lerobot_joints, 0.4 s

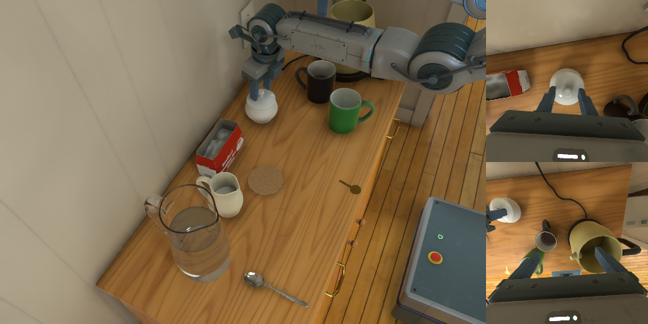R joints 43 -17 71 -14 -115 6, 689 -77 1056, 0 0 -100, 0 -100 0, 110. L joints 50 -7 38 -3 -78 -8, 790 141 919, 17 -4 -99, -24 -97 0, 44. Torso joints 904. Camera 416 841 1612, 34 -52 -78, -89 -46 -8
{"right_j1.pos": 43.1, "right_j2.pos": -17.4, "right_j3.pos": 71.1, "right_j4.pos": -14.0, "right_j5.pos": -114.8, "right_j6.pos": 6.1, "right_grip.pos": 100, "left_j1.pos": 49.8, "left_j2.pos": -7.4, "left_j3.pos": 38.4, "left_j4.pos": -3.2, "left_j5.pos": -78.5, "left_j6.pos": -8.4, "left_grip.pos": 40, "t1.pos": 904.4}

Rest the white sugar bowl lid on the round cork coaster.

{"right_j1.pos": 43.1, "right_j2.pos": -17.4, "right_j3.pos": 71.2, "right_j4.pos": -14.0, "right_j5.pos": -114.9, "right_j6.pos": 6.1, "right_grip.pos": 100, "left_j1.pos": 49.9, "left_j2.pos": -7.4, "left_j3.pos": 37.3, "left_j4.pos": -3.2, "left_j5.pos": -77.4, "left_j6.pos": -8.3, "left_grip.pos": 40, "t1.pos": 904.4}
